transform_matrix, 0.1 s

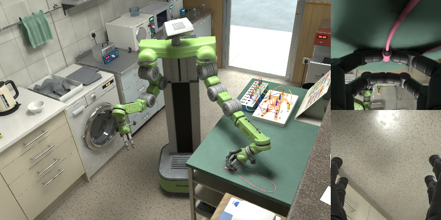R 396 -342 818, -2 3 -100, 87 48 0, 126, tips 18 -74 147, 18 74 147, -18 74 147, -18 -74 147. L 598 311 814, -5 -72 -69, 100 -8 0, 7, tips 18 12 129, 18 -11 130, -18 -6 129, -18 6 129. Base. Camera 1860 191 2111, -81 -14 -57, -10 99 -9
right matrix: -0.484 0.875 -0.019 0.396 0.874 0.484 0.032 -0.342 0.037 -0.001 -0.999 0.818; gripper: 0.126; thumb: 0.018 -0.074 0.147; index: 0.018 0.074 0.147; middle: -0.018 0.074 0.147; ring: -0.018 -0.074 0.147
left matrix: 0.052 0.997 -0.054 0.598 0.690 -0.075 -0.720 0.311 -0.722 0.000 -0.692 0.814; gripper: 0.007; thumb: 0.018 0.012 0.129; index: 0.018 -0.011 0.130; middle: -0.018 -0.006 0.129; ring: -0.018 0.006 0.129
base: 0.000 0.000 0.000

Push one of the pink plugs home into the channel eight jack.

right matrix: -0.484 0.875 -0.019 0.396 0.874 0.484 0.031 -0.342 0.036 -0.002 -0.999 0.818
left matrix: 0.052 0.997 -0.056 0.598 0.691 -0.076 -0.719 0.311 -0.721 -0.001 -0.693 0.821; gripper: 0.000; thumb: 0.018 0.003 0.125; index: 0.018 0.004 0.121; middle: -0.018 0.006 0.122; ring: -0.018 -0.006 0.122
